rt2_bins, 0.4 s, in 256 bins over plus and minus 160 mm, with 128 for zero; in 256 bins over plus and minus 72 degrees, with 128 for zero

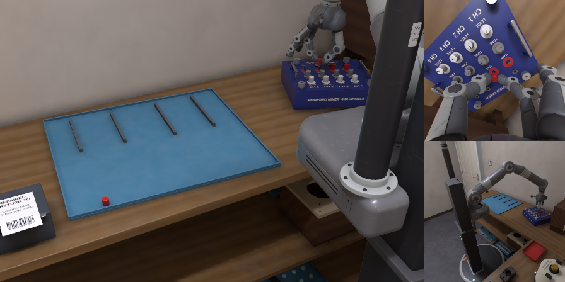R 706 -216 916, 3 3 -100, 82 57 4, 10, tips 0 -18 176, 30 95 176, 0 16 178, -30 95 176. Base. Camera -567 599 1549, 79 -28 -55, -33 -94 0

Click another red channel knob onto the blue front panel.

0 128 127 125 128 128 128 255 128 128 128 128 128 128 128 128 128 128 128 128 128 128 128
